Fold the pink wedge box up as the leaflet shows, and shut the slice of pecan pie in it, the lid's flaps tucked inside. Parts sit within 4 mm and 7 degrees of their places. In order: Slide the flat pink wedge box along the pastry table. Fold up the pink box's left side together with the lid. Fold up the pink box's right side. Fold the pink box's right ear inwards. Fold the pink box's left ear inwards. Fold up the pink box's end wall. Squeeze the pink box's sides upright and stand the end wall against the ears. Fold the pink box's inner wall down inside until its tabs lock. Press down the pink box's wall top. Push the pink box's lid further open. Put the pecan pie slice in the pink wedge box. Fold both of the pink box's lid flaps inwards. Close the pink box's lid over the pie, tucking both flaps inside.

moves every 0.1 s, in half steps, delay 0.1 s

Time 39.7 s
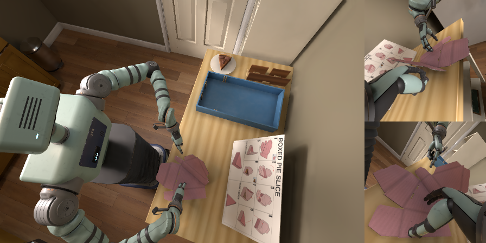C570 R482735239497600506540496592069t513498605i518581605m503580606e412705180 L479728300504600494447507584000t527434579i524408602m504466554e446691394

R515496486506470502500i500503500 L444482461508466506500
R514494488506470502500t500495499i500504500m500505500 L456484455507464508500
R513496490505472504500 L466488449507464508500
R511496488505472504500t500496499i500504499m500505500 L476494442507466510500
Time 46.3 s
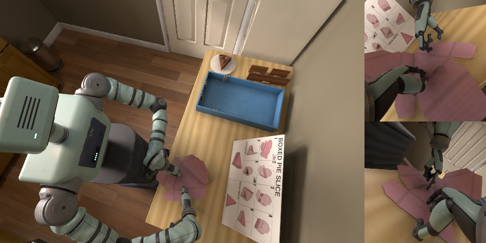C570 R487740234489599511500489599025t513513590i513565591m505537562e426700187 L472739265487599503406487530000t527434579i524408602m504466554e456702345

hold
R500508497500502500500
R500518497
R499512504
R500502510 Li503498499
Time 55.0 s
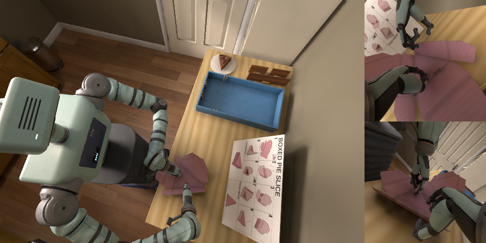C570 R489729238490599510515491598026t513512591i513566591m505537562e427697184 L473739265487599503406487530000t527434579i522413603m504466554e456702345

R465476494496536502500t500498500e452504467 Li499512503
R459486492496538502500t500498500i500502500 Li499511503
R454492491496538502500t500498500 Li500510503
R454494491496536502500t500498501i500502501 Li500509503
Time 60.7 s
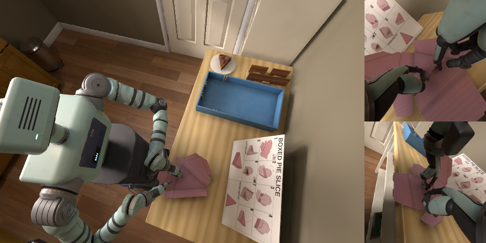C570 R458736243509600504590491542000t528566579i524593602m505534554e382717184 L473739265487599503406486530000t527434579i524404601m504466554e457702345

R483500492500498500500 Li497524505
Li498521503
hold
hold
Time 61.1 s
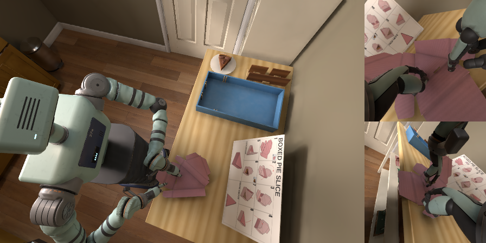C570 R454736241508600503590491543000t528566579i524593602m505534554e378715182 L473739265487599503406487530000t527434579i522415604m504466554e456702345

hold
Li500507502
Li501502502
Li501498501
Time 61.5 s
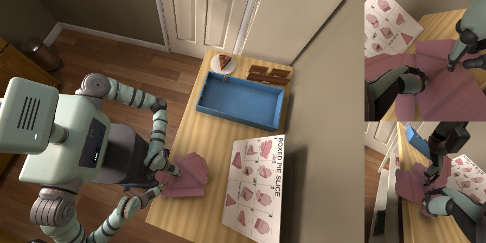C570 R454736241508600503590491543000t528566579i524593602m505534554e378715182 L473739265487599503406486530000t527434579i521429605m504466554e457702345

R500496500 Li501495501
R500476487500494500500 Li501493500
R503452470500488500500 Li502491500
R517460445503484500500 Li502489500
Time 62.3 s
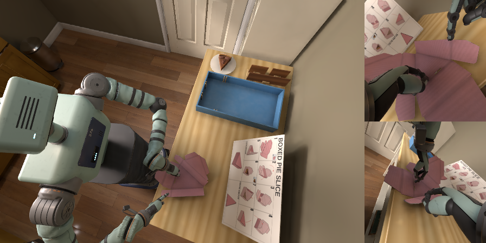C570 R461729223510599508580488559000t528566579i524593602m505534554e378698167 L472738265487599503406486530000t528435580i521426606m504466554e457702345

R540550473503478492500 Li504479495
R532548507501480496500 Li505477494
R524526531501486498500 Li505475493
R513498542500492500500 Li505475493
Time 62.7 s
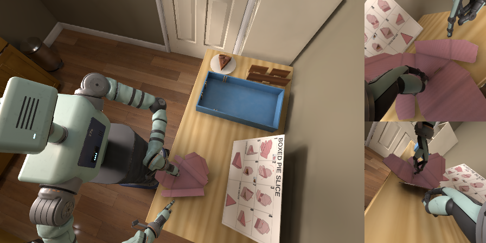C570 R468737218512599512571483568000t528566579i524593602m505534554e381701168 L471738265486599503406486530000t528435580i522424605m504466554e456702345

R506478545500496500500 Li504479493
R503476550 Li503482491
R500486553e522518517 Li502489492
R499494552498500503500e524522521 Li501493495
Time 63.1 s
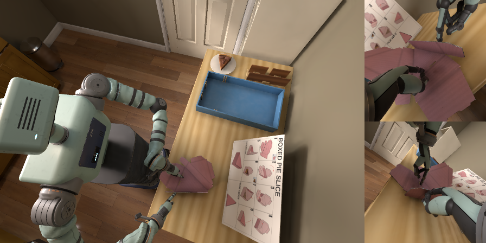C570 R470735229512598512568483571000t528566579i523591603m505534554e388704171 L472740265486599504406485530000t528435580i526396597m504466554e456703345

R499500544495500504500 Li501497498
R497496510496506502500i502502499
R493490472499512502500 Li500503502
R488498453499514502500i501502499 Li500503502
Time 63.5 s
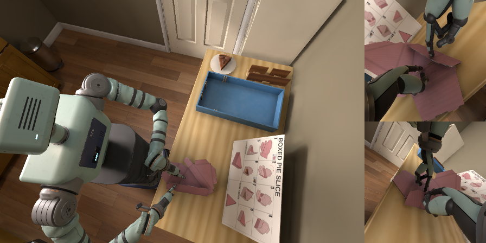C570 R469735235510599510570486570000t528566579i524592602m505534554e390706173 L472741265485599504406484530000t528435580i527391593m504466554e456703345

R483510450499514502500 Li499506504
R472516461498520503500 Li499506504
R459516474496528505500 Li499507504
R446510492496530505500i499499500e438516516 Li499509505
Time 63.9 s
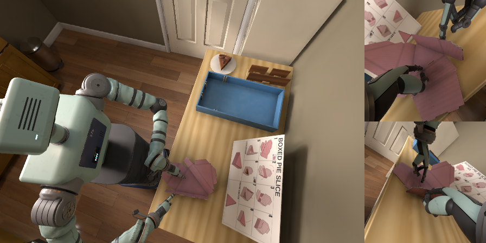C570 R465736225510599508578487561000t528566579i525593602m505534554e381703170 L472741265485599504406484530000t528435580i526392594m504466554e456703345

R438504506496528505500 Li499511506
R457500508496518502500 Li499514507
R482498504 Li498515507
Li498516507
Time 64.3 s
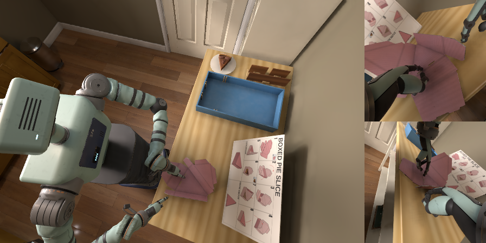C570 R455738224508600504589491545000t528566579i524592602m505534554e369706174 L472740265485599504406485530000t528435580i526394595m504466554e456703345

Li498517508
R503498500 Li498518508
R528498489501498498500 L495490504i497519508
R564500475505494494500 L495470504i497520508
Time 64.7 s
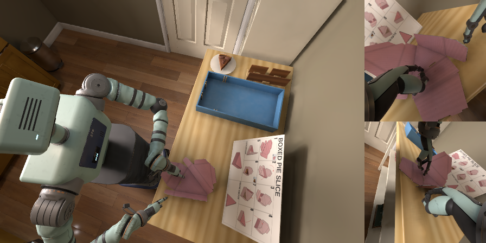C570 R455738224508600504589491545000t528566579i524592602m505534554e369706174 L473740265486599504406485530000t528435580i526398597m504466554e456703345

R584500468504490491500 L504470498502500501500i498515505
R587500468504488491500e561498496 L515482494499502494500i500499500
R586502475506482489500 L519494492497502490500i501492498
R582506484507476490500 L516500492496502489500
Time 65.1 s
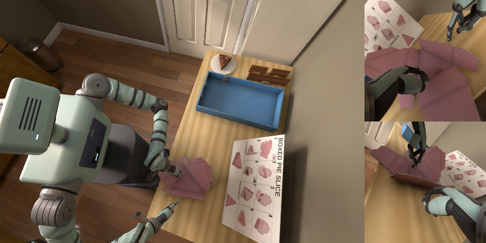C570 R471739217513599508585485550000t528566579i524592602m505534554e380705171 L474735264487599504406486530000t528435580i523417605m504466554e458701344

R577508491507472490500 L516500492496502489500i501494498
R574506495507470490500 L519502492497502488500
R568506499504470491500e574510528 L519508492496502489500
R566508502504470491500 L515512494496502489500
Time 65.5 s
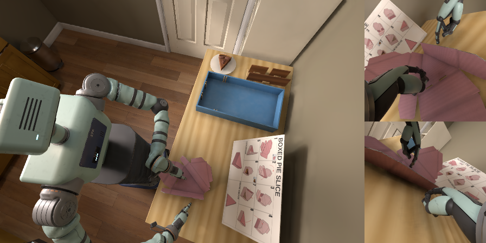C570 R491741214517597518570476567000t528566579i524592602m505534554e401704174 L479737261496600502405496532000t528435580i524408602m504466554e458700343

R556508515505478494500 L508516496
R540506530502486497500 L502522501
R522502534500492497500 L495514504
R507498530500494497500 L490504507
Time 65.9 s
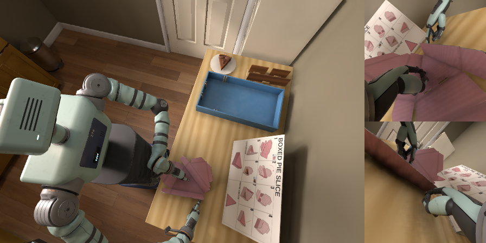C570 R502743218517596523558471576000t528566579i524592602m505534554e411706180 L482741260500600500406500533000t528435580i524408602m504466554e458701343

R500496527498490499500 L484500511
R496498525500486500500 L479498514i499503501
R498498526500482500500i500499501 L477498518
R498496526500482500500i501500500 L477500518i499503501
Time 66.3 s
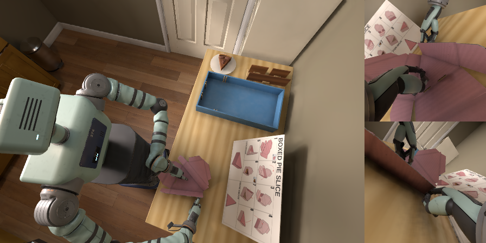C570 R503744224516596525550471581000t528566579i524592602m505534554e416706183 L478741263500600500406500533000t528435580i524406601m504466554e456703346

R496496525500482500500 L478500516i500503501
R496496522500484500500 L479498514
R496496515500490500500i500501500 L486498512i500504502
hold
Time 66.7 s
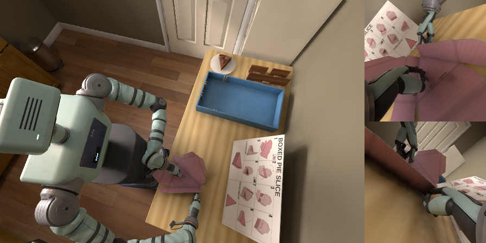C570 R503744229512596527540471587000t528566579i524592602m505534554e419705185 L474741266500600500406500533000t528435580i524407601m504466554e454705348

hold
hold
L499500502
hold
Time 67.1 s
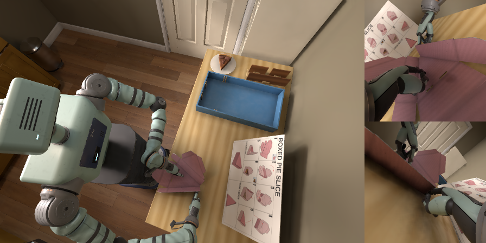C570 R503744229512596527539470587000t528566579i524592602m505534554e419705185 L474741266500600500406500533000t528435580i524407602m504466554e454705348

R491494486500504500500 Li500503501
R478488459497510500500
R459486454496520502500 L503498500502500504500
R441486468494528505500 L510496497504500508500
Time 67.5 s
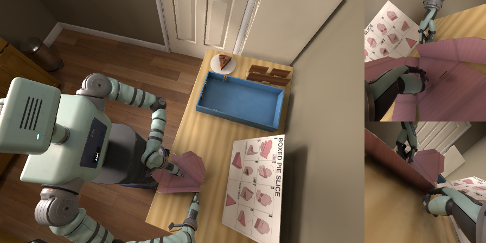C570 R501743225513596526543471586000t528566579i524592602m505534554e416705182 L474741266500600500406500533000t528435580i524407602m504466554e454705348

R433486482492532507500 L514496495504500511500i500503501
R431486488492532507500 L516496495503500512500i500502500e513482490
R429488491492532507500 L518498496503500512500
R425490496492534507500 L517498498504500511500i500501500
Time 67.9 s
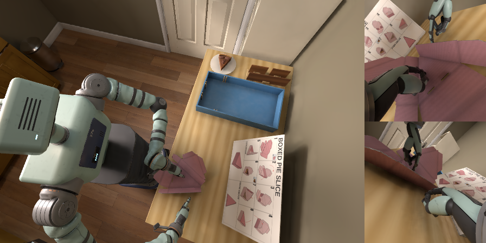C570 R487740219514598517563478575000t528566579i524592602m505534554e399703172 L476740265494600502406494533000t528435580i524410603m504466554e456703347

R416492505493534510500e422492484 L513500500505500514500i499500500
R410492513493532510500e421502495 L510500500507500518500i499499500
R406494519494532508500e419508504 L506504502506500515500i500497499
R404496521496532509500e418512513 L503506502i500496499
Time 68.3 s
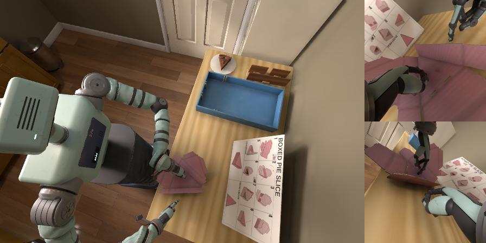C570 R468738219512599508581486557000t528566579i524592602m505534554e381701168 L479739264485599505407485533000t528435580i524414603m504466554e458700344

R435496516497524508500 Li500494499
R475496506 Li500494499
Li500493498
R502500501 Li500493498
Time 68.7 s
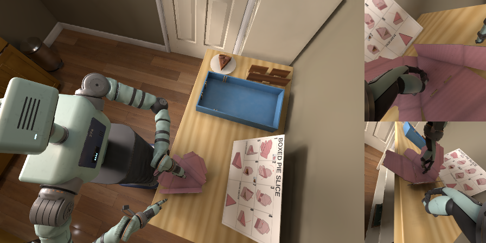C570 R454738222509600504590491543000t528566579i524592602m505534554e368703171 L478738264484599505407483533000t528435580i524413603m504466554e459700344

Li500492497
Li500495498
hold
R494498511 Li501498500
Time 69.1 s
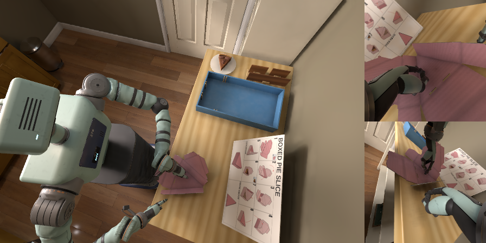C570 R454738222508600504590491543000t528566579i524592602m505534554e368703171 L479739264483598505407483533000t528435580i524403600m504466554e459700344

R487498528 Li501500500
R482498541 Li501501501
R484496545500502500500 Li500505502
R489494544 Li500504502
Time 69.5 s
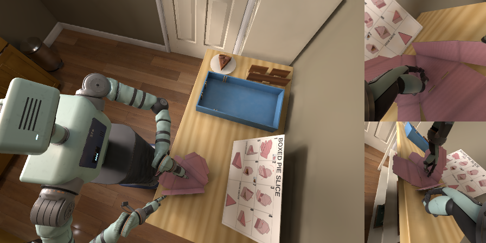C570 R451738228508600504590491543000t528566579i524592602m505534554e368707175 L479739264483598506407482533000t528435580i525400599m504466554e459700344

R495490544500504500500 Li499507503
R500488543500504500500
R507488540500504500500
R518490536500504500500 Li500507503
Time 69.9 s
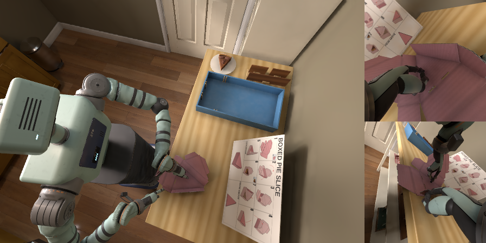C570 R451737237508600503591491540000t528566579i524592602m505534554e373714181 L479739264483598506407482533000t528435580i525401599m504466554e459700344

R526492529500504500500 Li500508504
R530494523500504500500 Li499509504
R536496512500504500500 Li499510504
R534498501500504500500 Li499512504
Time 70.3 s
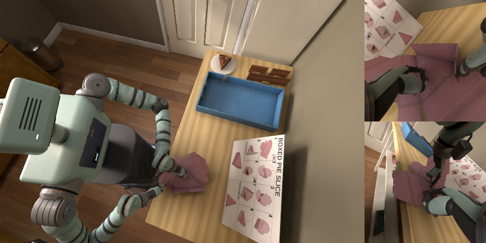C570 R457736242508600503592491537000t528566579i524592602m505534554e382718185 L479739264483598506407482532000t528435580i525402600m504466554e459700344

R532502491500504500500i501501499 Li499512504
R528502486500504500500 Li499512504
R523500480 Li498512503
R510498487
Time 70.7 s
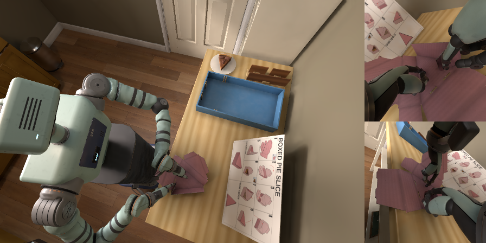C570 R464737240508600503593492535000t528566579i525592602m505534554e386717185 L479739264484599505407483533000t528435580i525407602m504466554e459700344

R486496512i499499500 Li498510503
R465494526500498500500i499500501
R454490521500494500500
R454494505500494500500e458496496 Li499506502
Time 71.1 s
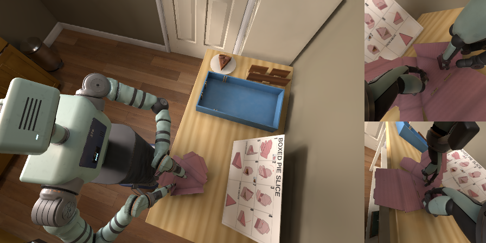C570 R461736241508600503593492535000t528566579i525592602m505534554e384718186 L479738264484599505407483533000t528435580i524411603m504466554e459700344

R457500490500494500500e451488488
R467500488e462484481
R483500492500498500500e483492490 Li499505501
Re497498498 Li499505501
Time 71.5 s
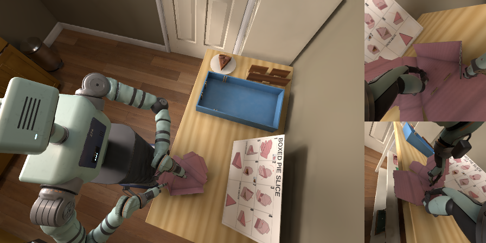C570 R452736240508600503592491539000t528566579i524593602m505534554e375716183 L479738264484599505407483533000t528435580i524410603m504466554e459699344

R500498503 Li499504501
Li499505502
R499494502500498500500 L496504505
R498484499499494502500 L494498505502498504500i499504501
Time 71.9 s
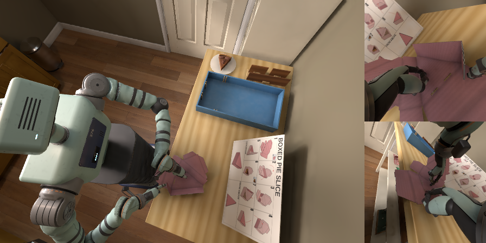C570 R452736240508600503592491539000t528566579i524593602m505534554e375716183 L479739264484599505407483533000t528435580i524411603m504466554e459699344

R500474500498492503500e516508509 L492490504502496501500i499503501
R502470501498490503500e496558582 L490482503i499501500
R503470500496490502500e486594668 L489476502500498500500i500496499
R501472498495490504500e506586718 L489476504500496497500i501495499
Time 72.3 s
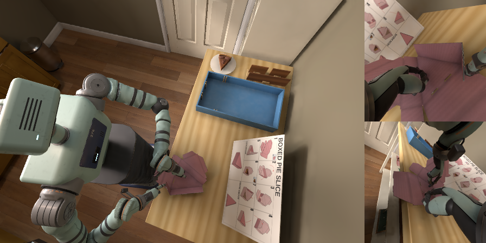C570 R453732240506600503589493545000t528566579i524593602m505534554e375720189 L478737264483598505407483531000t528435580i523413604m504466554e459699344

R500472500497484508500e543550702 L480472510498498496500i501496499
R513462500494474511500e581510551 L462458521496504495500
R540460497490468510500e609480422 L452458534498514493500
R569468495490468510500e622464411 L453476542497524490500
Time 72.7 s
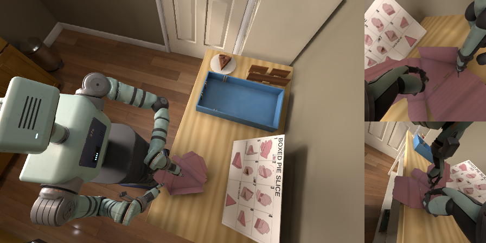C570 R454725239501600501583498556000t528566579i524593602m505534554e384732220 L473730267487599503406486531000t528435580i524408602m504466554e459699346

R585482497492470511500e617460451 L457490550496530492500
R589496505490470510500e603462483 L459494557496532492500
R580514510490472507500e578470493 L464498561496534492500
R557542511491480506500e540486513 L473500560495534494500
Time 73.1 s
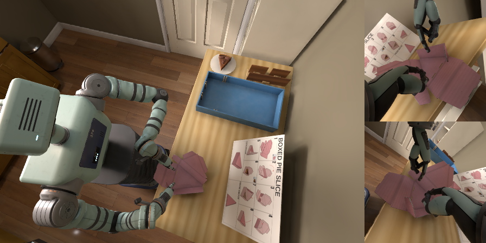C570 R471722238493600493566510574000t528566579i524593602m505534554e409724207 L464727277494600502414494550000t528435580i524408602m504466554e457700360

R536558509492488504500e513504532 L485502556495532494500
R520556507493492502500e500512537 L503506555495532494500
R510548507496496502500e492512531 L523514555496534495500
R504538505e488508516 L541518556495534496500
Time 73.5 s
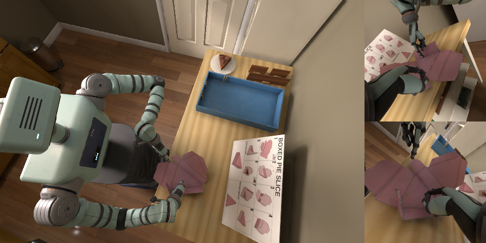C570 R481734240489598485556518581000t528566579i524593602m505534554e414723213 L463729291501600499431501573000t528435580i524408602m504466554e451695384

R499528502498500499500e490504500 L552520557494532498500
R497514500 L556522555495534496500
Ri500501499 L556522539494532495500
L552526511494524495500
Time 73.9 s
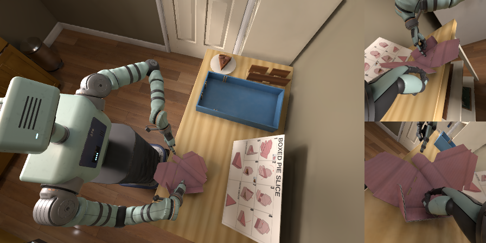C570 R481738240490598485556518581000t528566579i524593602m505534554e412724213 L473733302502600495449505586000t528435580i524408602m504466554e447687396

L539524492497516498500
Ri501500500 L517512490498508499500
L502500497
hold
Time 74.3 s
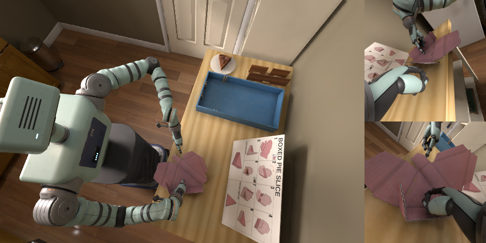C570 R482738240490599486556517581000t528566579i525593602m505534554e412724213 L481738302503600492461509592000t528435580i524408602m504466554e448685396

Ri500499500
hold
hold
L500498497
Ri500498501
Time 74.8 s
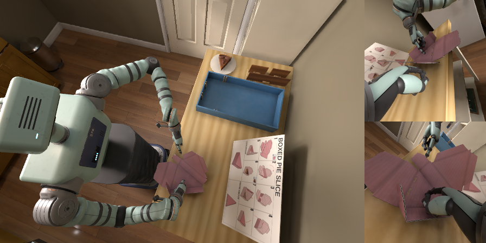C570 R482738240490599486556517581000t528566579i524592601m505534554e412724213 L481738302504600492461509592000t528435580i524408602m504466554e448686396

L498498499
hold
hold
L484498485500502500500
L470500470
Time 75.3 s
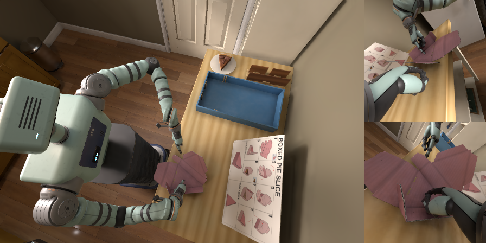C570 R482738240490599486556517581000t528566579i524592602m505534554e412724213 L481738302504600492461509592000t528435580i524408602m504466554e448686396

L465498464500498500500
L464494465500494500500
L467492468500492500500
L470490467500490500500
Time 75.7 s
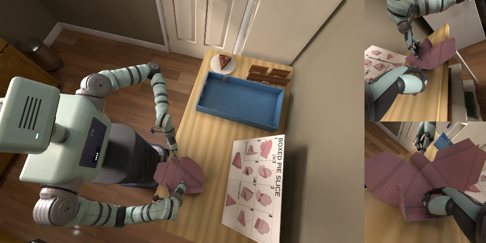C570 R482738240490599486556517581000t528566579i524592602m505534554e412724213 L473738294504600492459509591000t528435580i524408602m504466554e448691392

L476488462500490500500
L486488459500488500500i501499499
L496490459500488500500
Ri500499501 L504492461500490500500
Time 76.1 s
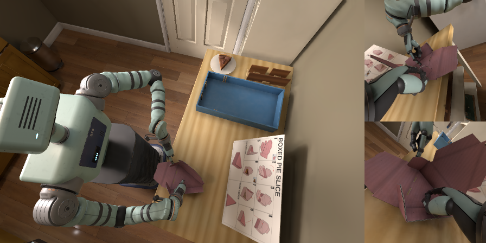C570 R482738240490599486556517581000t528566579i524592602m505534554e412724213 L469736286504600492451509587000t528435580i524409602m504466554e449697385

L515496466500490500500
L523500472500488500500
L528500483500490500500
L530500493498492499500
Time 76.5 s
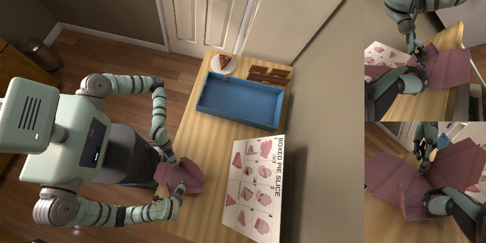C570 R482738240490599486556517581000t528566579i524593602m505534554e412724213 L473736279504600493444508583000t528435580i525408602m504466554e452700376

L532500501498492499500
L525500506501494498500
L499498502501500498500
L475496496500504500500
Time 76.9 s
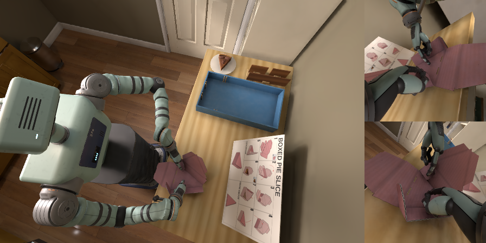C570 R482738240490599486556517581000t528566579i524592602m505534554e412724213 L479736280505600493441509580000t528435580i525408601m504466554e453700374

L466496499500508500500
L464494508500510500500
L468494519500510500500
Ri500499500 L475496526500510500500
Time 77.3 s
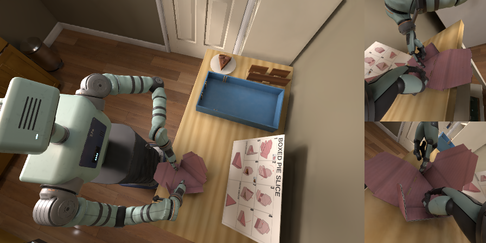C570 R482738240490599486556517581000t528566579i524593602m505534554e412724213 L471736281505600493446509584000t528435580i525408601m504466554e451700377

L483500530500510500500
L488502529500510500500
L494500518
hold
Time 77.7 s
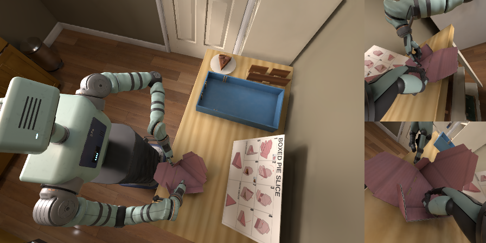C570 R482738240490599486556517581000t528566579i524592602m505534554e412724213 L468736286505600492452509587000t528435580i525408601m504466554e449698383

Ri500499501
hold
hold
Lt500502503i499500501m500500501
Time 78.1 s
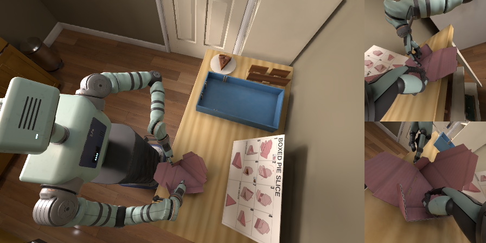C570 R482738240490599486556517581000t528566579i524593602m505534554e412724213 L468736286505600492452509587000t528435580i525408601m504466554e449698384

Ri501500500 Lt498518517i497501502m500503512
Lt494541526i495503502m500487539
Lt489562521i494504502m499463548
Lt489553510m499445536
Ri500500499 Lt490539499m499455514
